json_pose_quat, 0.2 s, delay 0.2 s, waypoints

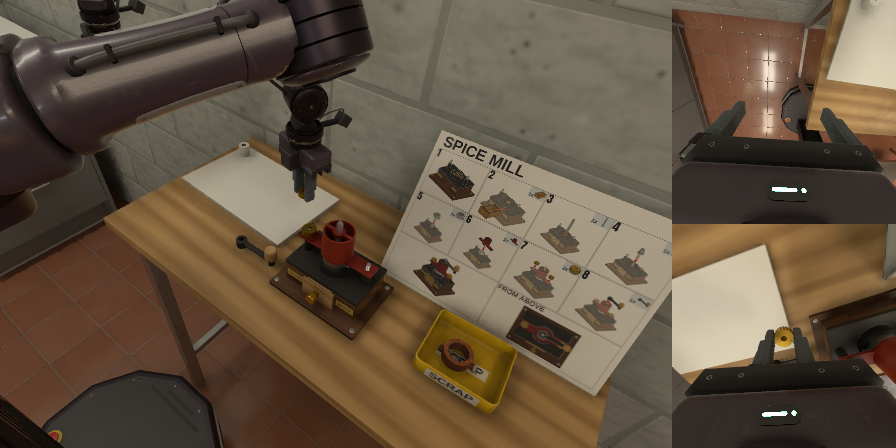R 536 -192 107, 1 0 -100, -24 -97 0, 26. L 456 272 213, 0 0 -100, 0 -100 0, 110. Base. Camera 41 -599 625, 61 39 -69, 59 -80 7
{"right": {"position": [0.536, -0.192, 0.107], "rotation": [0.002, -0.992, 0.123, -0.003], "gripper": 0.026}, "left": {"position": [0.456, 0.272, 0.213], "rotation": [0.001, 1.000, 0.000, -0.001], "gripper": 0.110}, "base": [0.000, 0.000, 0.000]}

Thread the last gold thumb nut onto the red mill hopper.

{"right": {"position": [0.501, -0.279, 0.177], "rotation": [0.000, -0.980, -0.197, 0.000], "gripper": 0.000}, "left": {"rotation": [0.000, 1.000, 0.000, -0.001]}, "base": [0.000, 0.000, 0.001]}
